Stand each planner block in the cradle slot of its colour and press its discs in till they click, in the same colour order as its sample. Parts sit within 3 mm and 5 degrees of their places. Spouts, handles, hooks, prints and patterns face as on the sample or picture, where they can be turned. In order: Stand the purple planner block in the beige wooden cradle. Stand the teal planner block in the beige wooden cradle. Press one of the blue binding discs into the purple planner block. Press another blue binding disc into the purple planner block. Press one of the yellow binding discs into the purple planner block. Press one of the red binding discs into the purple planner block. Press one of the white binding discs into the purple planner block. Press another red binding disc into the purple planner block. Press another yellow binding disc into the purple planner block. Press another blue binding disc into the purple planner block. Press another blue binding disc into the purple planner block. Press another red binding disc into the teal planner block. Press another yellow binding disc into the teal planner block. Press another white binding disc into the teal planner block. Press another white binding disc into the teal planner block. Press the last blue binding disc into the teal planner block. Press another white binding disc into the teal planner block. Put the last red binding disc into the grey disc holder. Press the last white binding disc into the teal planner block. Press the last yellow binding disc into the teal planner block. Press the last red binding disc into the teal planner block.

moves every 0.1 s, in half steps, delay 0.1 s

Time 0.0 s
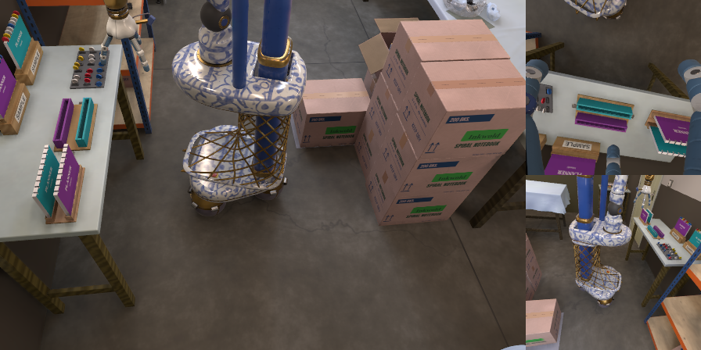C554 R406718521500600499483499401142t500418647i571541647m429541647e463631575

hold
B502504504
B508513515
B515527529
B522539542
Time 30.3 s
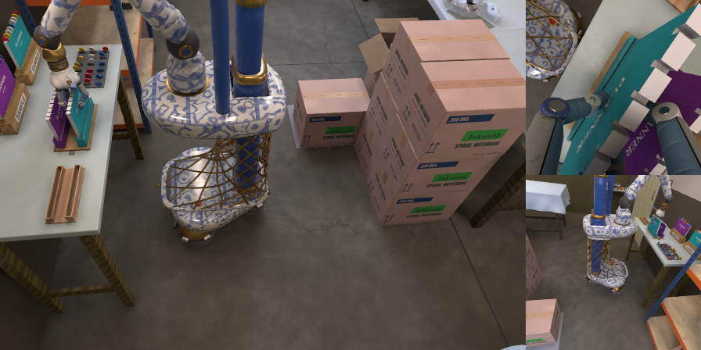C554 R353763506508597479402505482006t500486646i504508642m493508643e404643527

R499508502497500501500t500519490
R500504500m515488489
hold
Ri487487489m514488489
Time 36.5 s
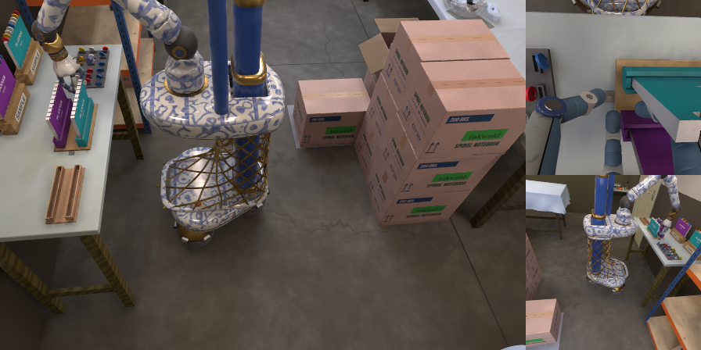C554 R343775541516599497465503406030t500482647i509532645m484509646e390652539

R507494504499500502500i530461500 B500500500
Ri533460500
hold
Ri524479497
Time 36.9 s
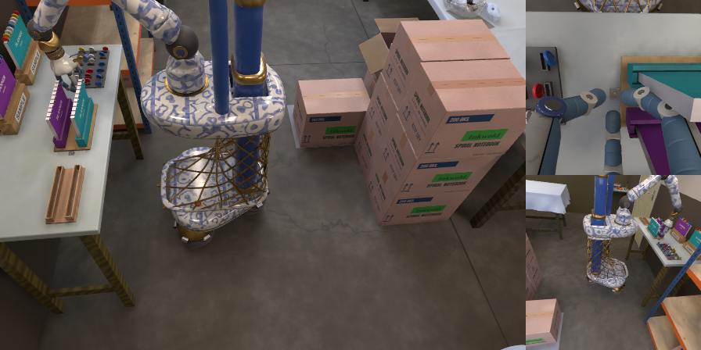C554 R342774542519598498462505408020t500482647i516508646m484509646e387655539

Ri524481497
R520500505
R520500505
R519498504i523484498
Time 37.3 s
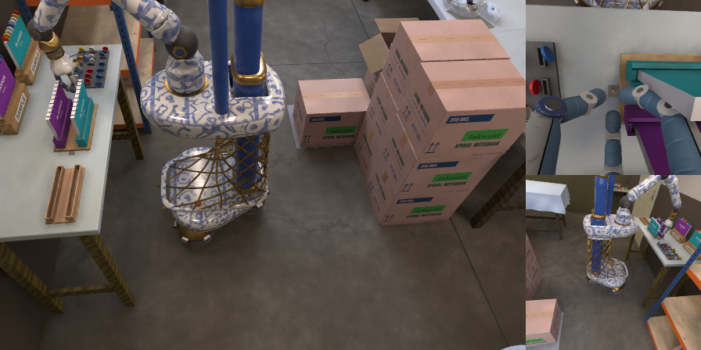C554 R341774542518598497464504407020t500482647i517505646m484509646e388654539

R517498503
R518498505
R521500512497486505500
R526502519498480508500i522486499
R533504531497470510500i520486499
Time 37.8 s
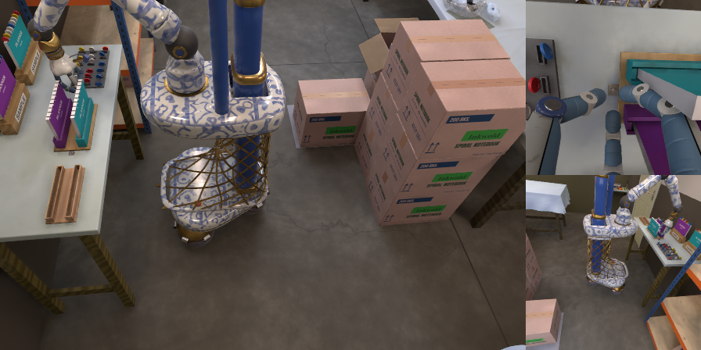C554 R341774542517599497466503406021t500482647i518506646m484509646e388654540

R540506543496460511500i519485499
R548510553493452512500i519479498
R552514558493448517500i523472499
R531508546493450521500i503494499
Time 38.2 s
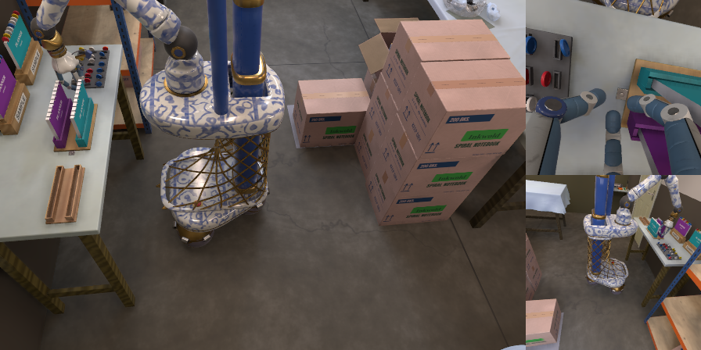C554 R344775548517599500483503402024t500482647i524505648m484509646e389653543

R516508537496456516500i486510500
R517506539496460511500i484511500
R518506540497462510500i489508500
R517506539497462510500i494505500
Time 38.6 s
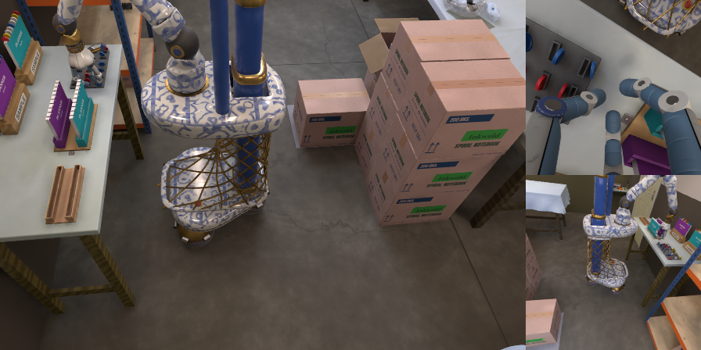C554 R350777558505600499514499401023t500482647i522504647m484509646e395649551

R516506537498466508500
R514504529499474506500
R509504517500482504500
R504502509
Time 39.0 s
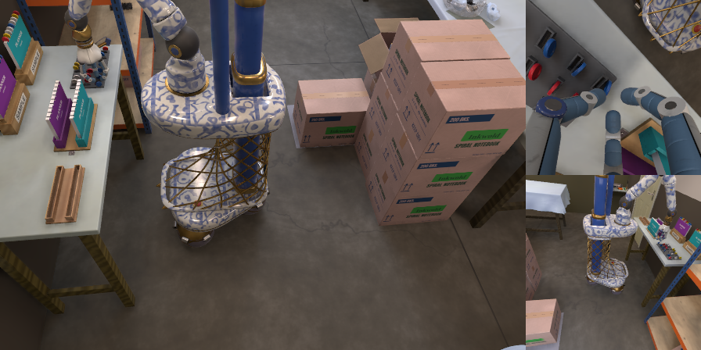C554 R353778565500600498537499407020t500482647i516509647m484509646e398648557

hold
hold
hold
R500514500
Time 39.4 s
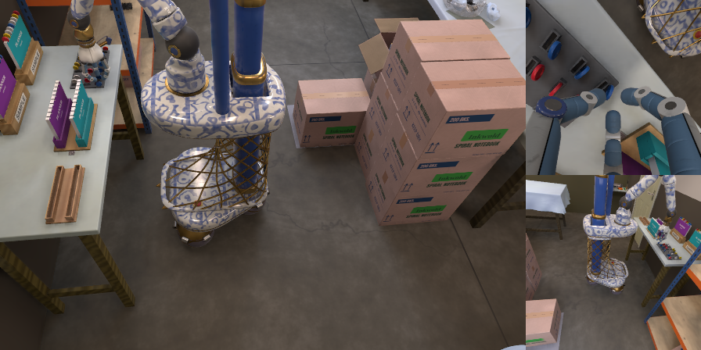C554 R353778566499600499541499409020t500482647i516509647m484509646e399648558

R498528499
R498534499
R500530500
R502518501
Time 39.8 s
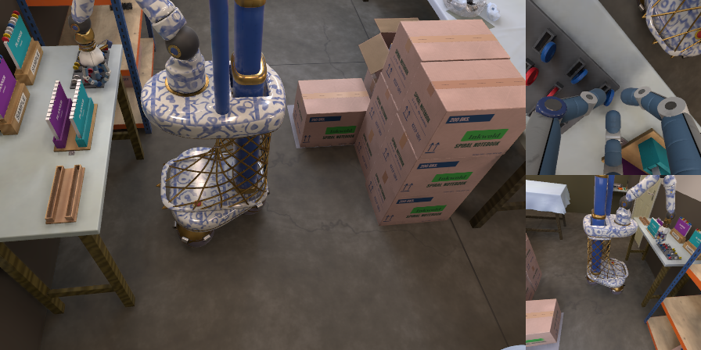C554 R353783566499600499540499409020t500482647i516509647m484509646e395651559

R500506500
R500500500
Rt500503500i497498500m502499500
Rt500505500i495497500m504498500
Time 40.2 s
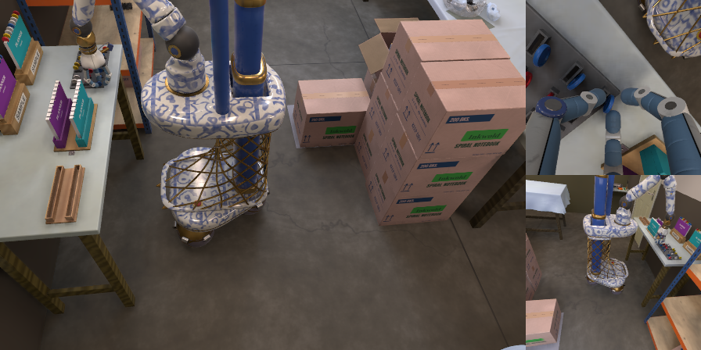C554 R353785566499600499540499409020t500482647i516509647m484509646e394652560

Rt500505500i495497500
Rt500505500i495497500m504498500
Rt500505500i495497500m504498500
Rt500505500i494497499m504498500
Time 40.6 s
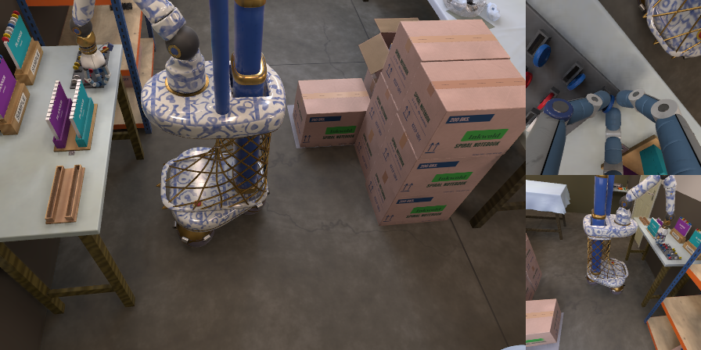C554 R353785566499600499540499409009t500488647i510506647m488507647e394652560

Rt500505500i494497499m504498500
Rt500501499i498499499m501499499
Rt500512492i484490488m516491489
Rt500524483i471483474m529483475
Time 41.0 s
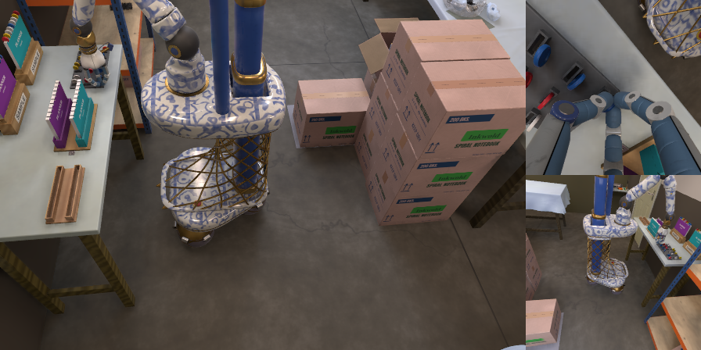C554 R353785566499600499540499409003t500491647i507504647m490506647e394652560

R500498500t500531476i464479462m536479464
R500484500t500529478i466480466m535480466
R501464498i469482469m534480466
R499440490i470483470
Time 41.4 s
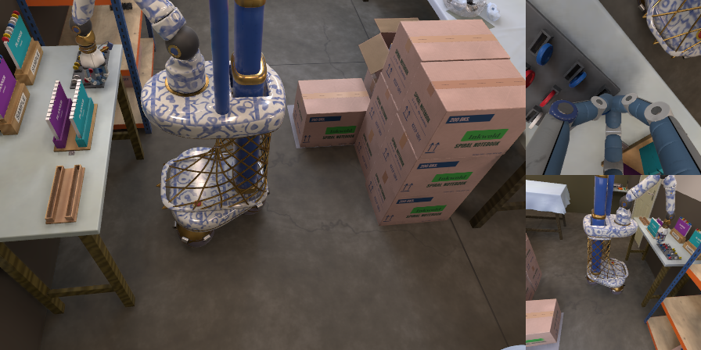C554 R353783566499600499540499409000t500493645i503501644m493504645e395651560

R496422479
R493418457500504500500
R488422436500508500500
R486426423500510500500
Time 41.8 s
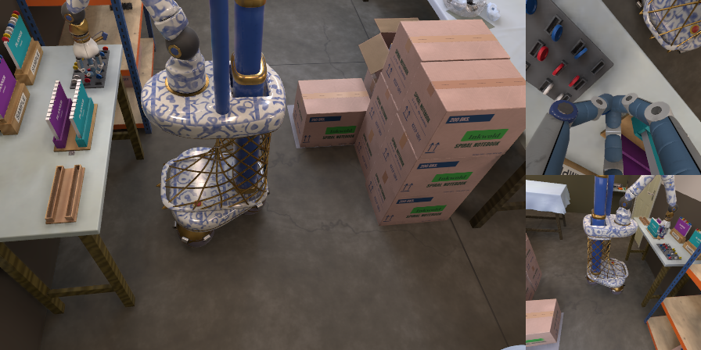C554 R352768559498600499539500408000t500493645i503502644m493504645e404644555

R486430420500510500500
R486436416498508499500
R485446413498508499500i470483471m534479465
R482458407500508500500
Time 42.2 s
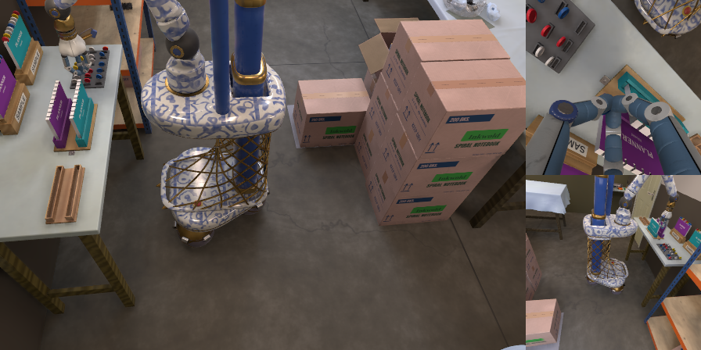C554 R349753542498600499533499405000t500493645i503502644m493504645e412638546

R482470400500510500500
R483484398498510499500
R481492397498508499500t499529477i471483472
R480494394500508500500
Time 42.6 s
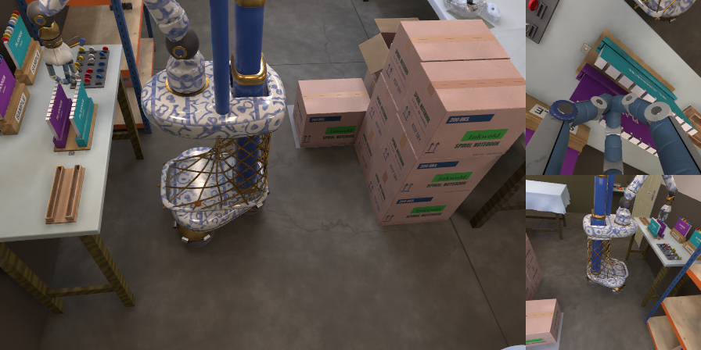C554 R345748521498600499526499403000t500493645i503502644m492504645e412638539

R482496395500508500500
R481496397499508502500
R482496402499508502500
R486498416499508502500e480518459
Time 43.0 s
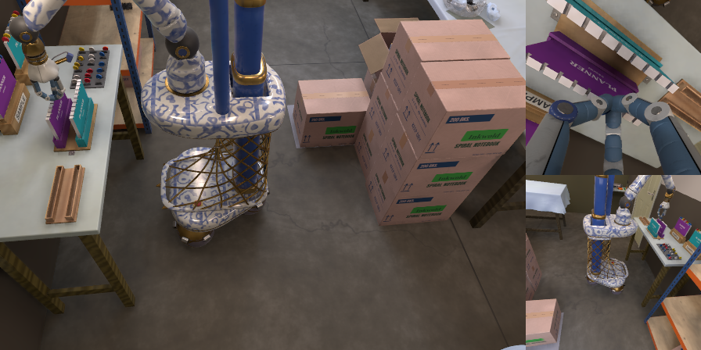C554 R341747499498600499520500402000t500493645i503502644m492504645e406642532

R489502434499506502500t499529478i471483473m534478465
R493512459
R496520479t499529477
R498518492498500499500
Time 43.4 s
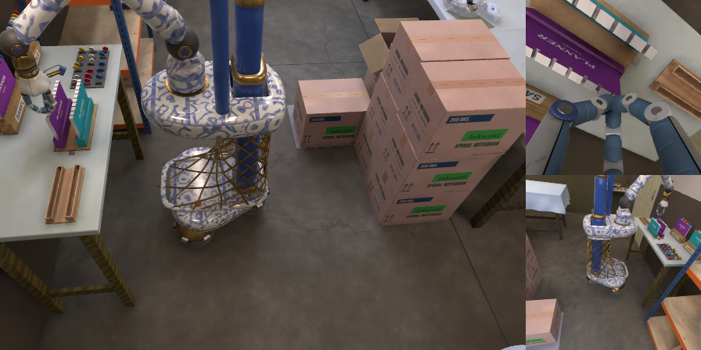C554 R339749487498600499517500401000t500493645i503502644m492504645e402645525

hold
R499500502t499529477m534477464
Rt499530477
Rt499530477i472483474
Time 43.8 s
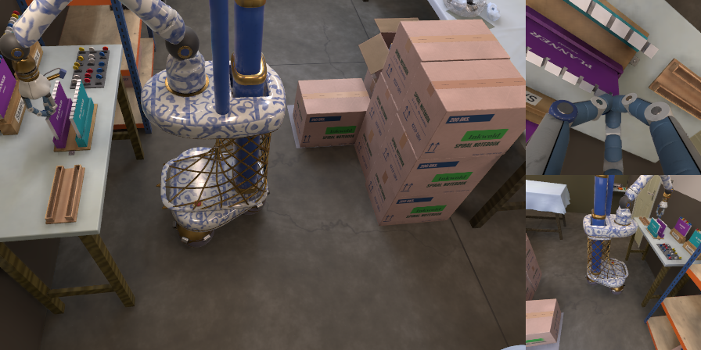C554 R339750487499600499517499401000t500493645i503502644m492504645e400646524

Rt499525482i477486481m529480472
R500498500500498500500t499522485i482488486m525481477
R502500501500496500500t499522485
R502500501500492500500t499522485
R500500500500490500500t499523485
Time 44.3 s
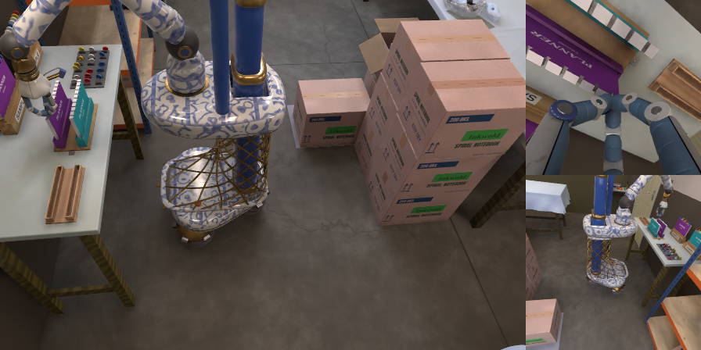C554 R339750487499600499518499402000t500493645i504502644m492504645e400646524

R500500500500488500500t499523485i481489486
R502500501500488500500t499523484
R501500503500488500500t498523484m526481476
R501498503500488500500t498523484
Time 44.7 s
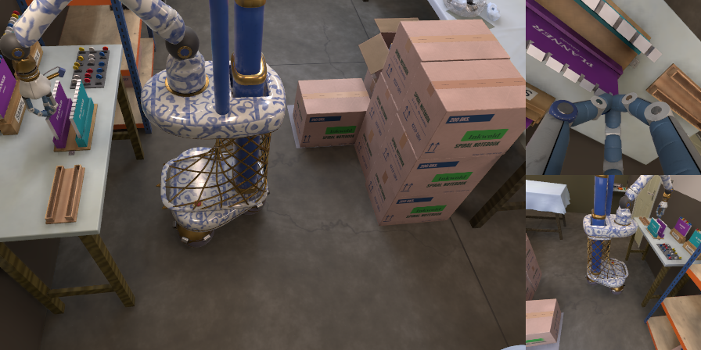C554 R339750487499600499526499403000t500493646i504502645m492504645e400646525

R499500502501488498500t498523484
R500500500501488498500t498523484i482489486
R500500500500488500500t498523484i482489487
R502500501500486500500t498523484
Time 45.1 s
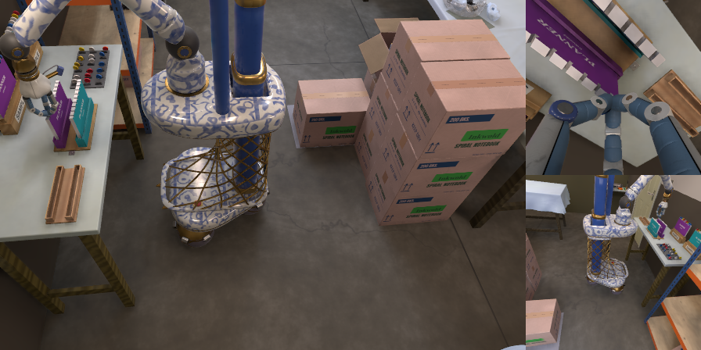C554 R339750487499600499534499406000t500493646i504502645m492504645e399646525

R502500501500486500500t498524484
R502500501500488500500t498524484
R501500503500488500500t498524484
R501500503500488500500t498524484
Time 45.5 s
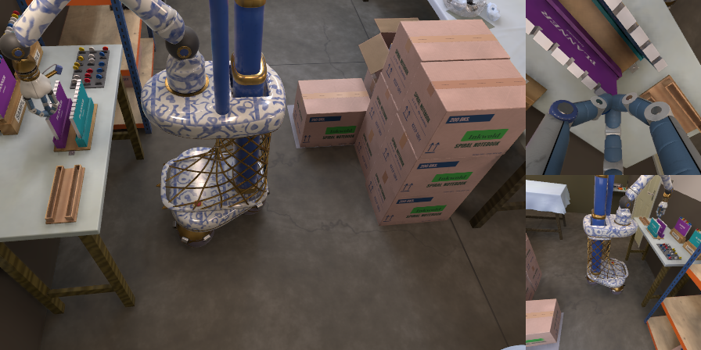C554 R340750487499600499543499410000t500493646i504502645m492504645e399646526

R500500500500488500500t498524483i482489487
R500500500501488498500t498524483
R502500501501488498500t498524483
R502500501500488500500t498524483m526480475
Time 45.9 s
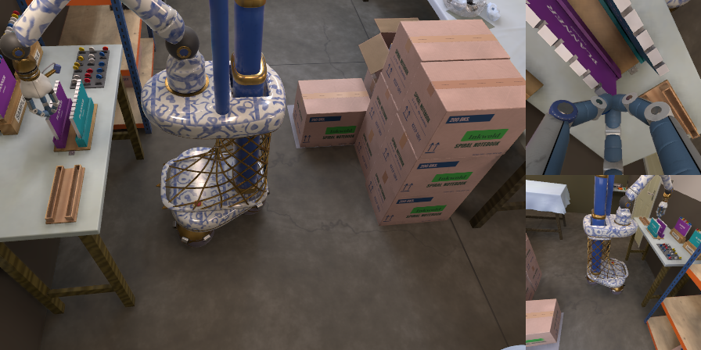C554 R340750487500600499551500414000t500493645i504502645m492504645e399646526

R502498501500488500500t498524483i483489487
R500498500500486500500t498524483
R499500502500488500500t498524483i483489488
R499500502500490500500t498524483
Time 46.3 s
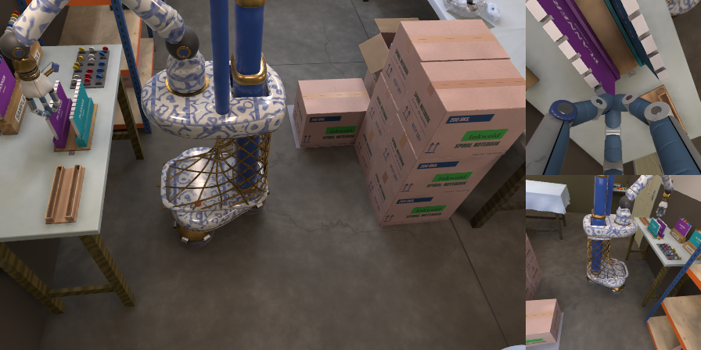C554 R340750488500600499559500419000t500493645i504502645m492504645e399646527

R502500501500490500500t498524483
R502500501500490500500t498524483
Rt498524483
Rt498524483
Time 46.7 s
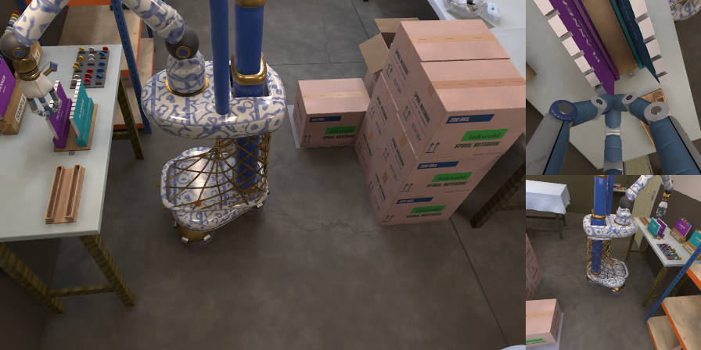C554 R340750488500600499564500424000t500493645i504502645m492504645e399647527

R500500500500498500500t498524483
Rt498524483
Rt498524483
R500502500t498524483
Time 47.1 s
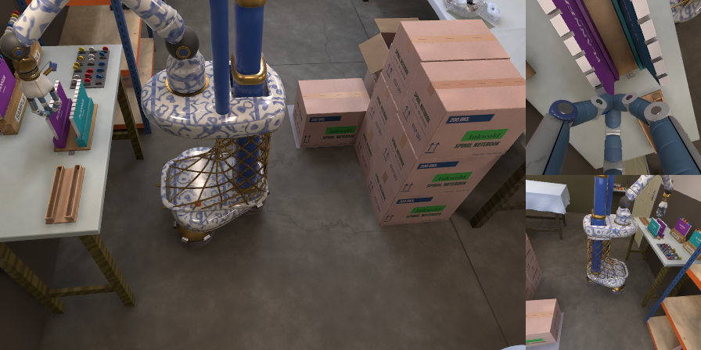C554 R340750488500600499566500425000t500493645i504502645m492504645e399647528

R499506497t498524483i483490488
R499508497t498524483
R500508500t498524483
R500508500t498524483
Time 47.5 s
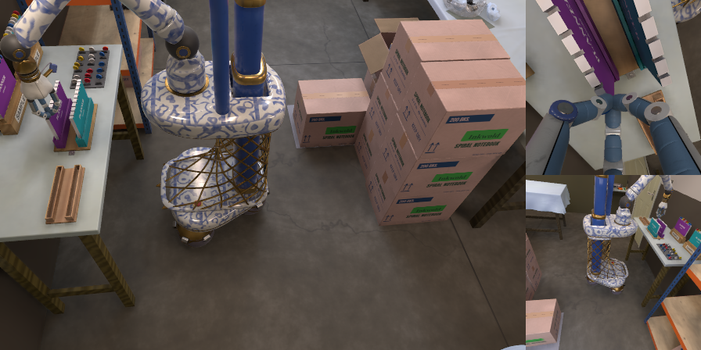C554 R340752488500600499566500425000t500493645i504502645m492504645e398647527

R500510500t498525483i484490489
R500508500t498525483
Rt498525482
Rt498526481i482488487m528479472
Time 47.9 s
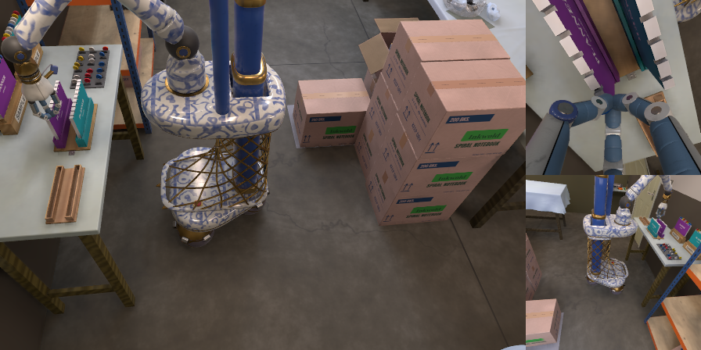C554 R340753488500600499566500425000t500493645i504502645m492504645e397648527

Rt498528478i478486483m531478468
Rt498531475i475484479m533476463
Rt498532474i474484477m534476461
Rt498529477i478486482m532477466
R500502500t499516490i488493492m518486485
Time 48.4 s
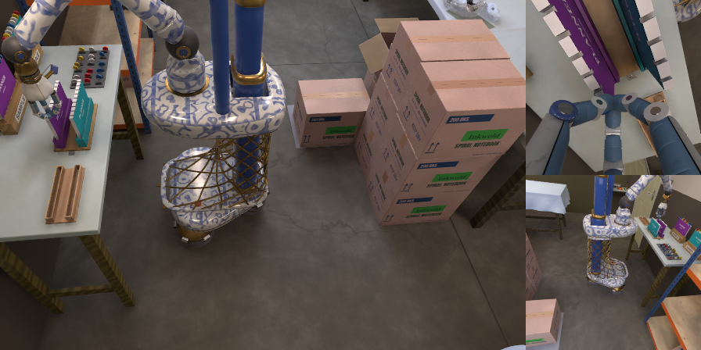C554 R340753488500600499566500425000t500493645i504502645m492504645e397648527

Rt500499500i500500501m501500500
Ri501500500m499500500
Rt500499500i501500500m499500500
Rt500499499i502501499m499501499
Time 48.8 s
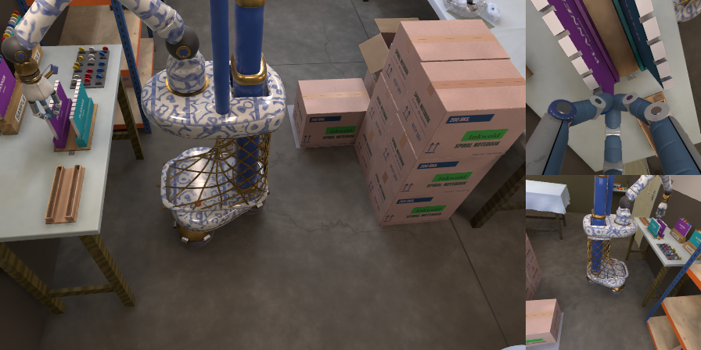C554 R340753488500600499566500425001t500491646i505503646m491505646e397647527

Rt500498500m498501500
Rt500492500i510505500m493504500
Rt500490501i510506501m492505501
Rt500489501i508505501m491506501
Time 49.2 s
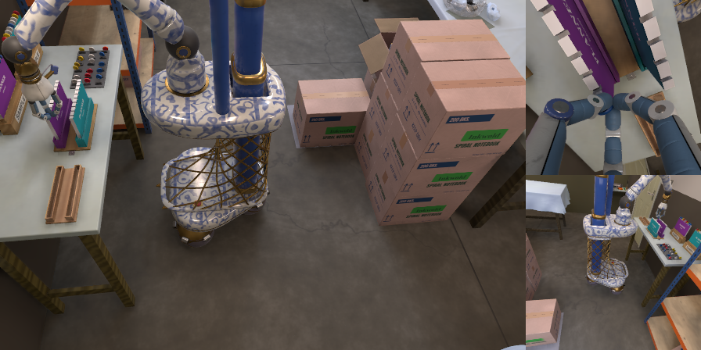C554 R340753488500600499566500425006t500489645i508504645m489506645e397648527

Rt500491502m493505502
Rt500496502i501501501m497502502
R500502500t500502500i494497498m505497498
Rt500513494i481489489m520488489
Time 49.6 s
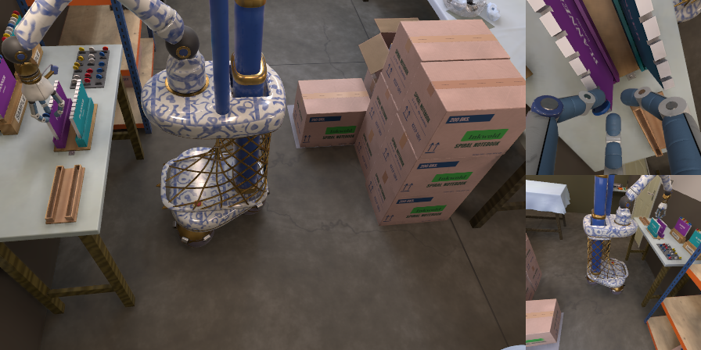C554 R340753488500600499566500425024t500481645i516509646m480511647e397648527

Rt500523488i471483478m530483479
Rt500520489m525485482
Rt500513493i484492488m517492489
Rt500490505i511508507m491507507
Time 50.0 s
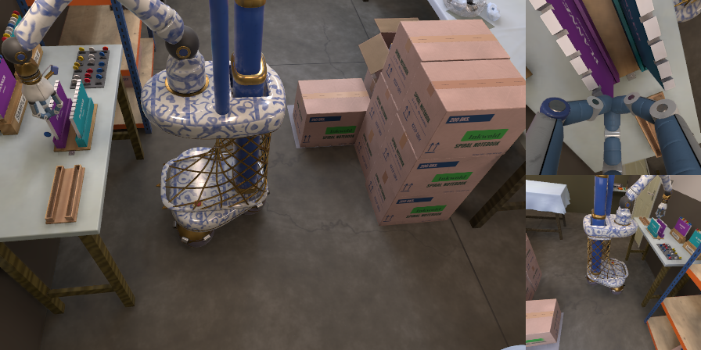C554 R340754488500600499566500425000t500492641i504501640m494502640e397648527

Rt500490505
hold
Rt500494503
Rt500496502m496503502
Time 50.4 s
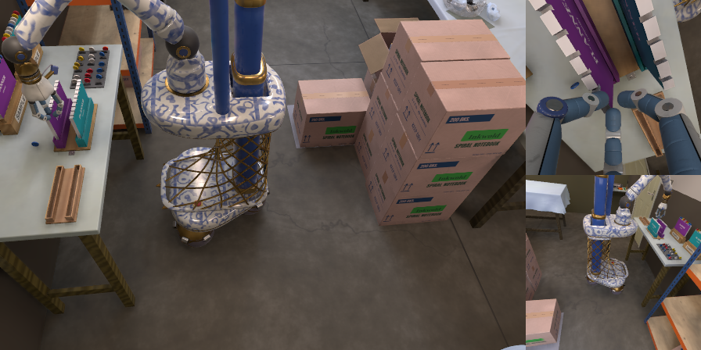C554 R340753488500600499566500425014t500485645i513508646m488507645e397648527

Rt500496502i501500500m496503502
Rt500496502m496503502
Rt500496502
Rt500496502m496503502
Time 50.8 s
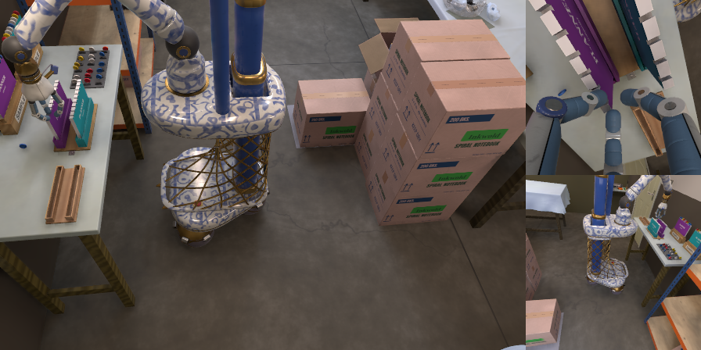C554 R340753487499600499566500425018t500483646i515509647m486508646e397647527

Rt500496502m498501501
Rt500495502m501499499
hold
hold
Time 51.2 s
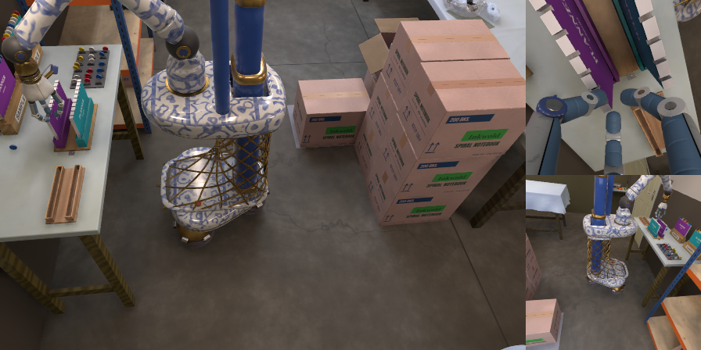C554 R340753487499600499566500425020t500483646i515509646m483510647e397647527

hold
Rt500495502
hold
hold
